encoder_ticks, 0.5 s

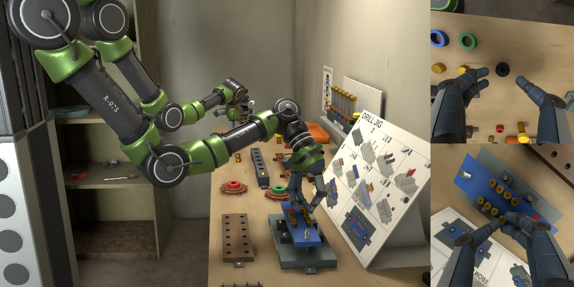R joints -25 26 79 -49 -96 -120, 609 -94 87, -5 -23 -97, -66 74 -14, 1, tips 0 -10 145, 12 12 147, -12 3 144. L joints 42 26 78 -28 -75 -134, 485 655 58, 1 0 -100, 4 100 0, 45, tips 0 32 145, 12 -31 147, -12 -31 147. Torso joints 666. Base. Camera 372 -987 531, 2 96 -29, 100 -3 -4
1764,2348,2952,1491,960,683,1,0,-10,145,12,12,147,-12,3,144,2530,2341,2938,1729,1193,524,45,0,32,145,12,-31,147,-12,-31,147,666,0,0,2048

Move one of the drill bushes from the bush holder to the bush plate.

1791,2364,2934,1559,952,662,0,0,-4,143,12,2,143,-12,3,144,2530,2342,2937,1729,1193,524,46,0,32,145,12,-30,147,-12,-30,146,666,0,0,2048
